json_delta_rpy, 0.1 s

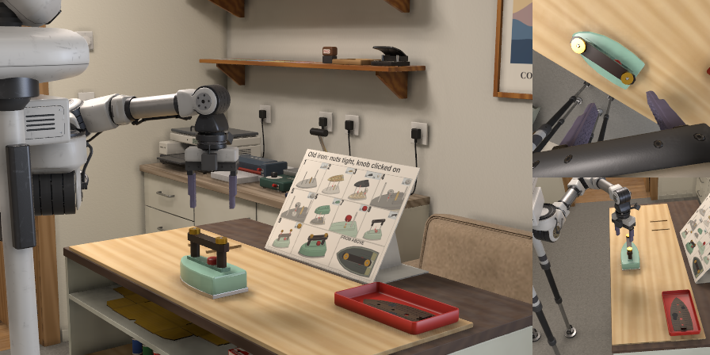R 607 6 217, 0 0 -100, 74 -68 0, 75. Base. Camera -355 -1483 580, 59 79 -17, 80 -60 0

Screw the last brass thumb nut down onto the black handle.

{"arm": {"position": {"x": -11.1, "y": 0.0, "z": 7.8}, "grip": 1.00}}
